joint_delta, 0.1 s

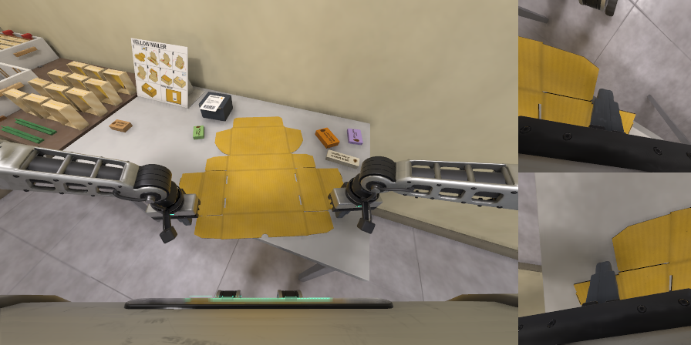R joints 65 62 -102 119 -119 67 -119, 323 -247 31, 0 0 -100, -5 100 0, 0. L joints 83 53 -125 123 -119 60 -98, 301 212 33, -1 0 -100, -5 100 0, 0. Torso joints 457. Base. Head 0 54. Camera 113 0 540, 58 0 -81, 0 -100 0

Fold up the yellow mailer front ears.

R499499500499499499500500 L493501503497494498501500 B500500500
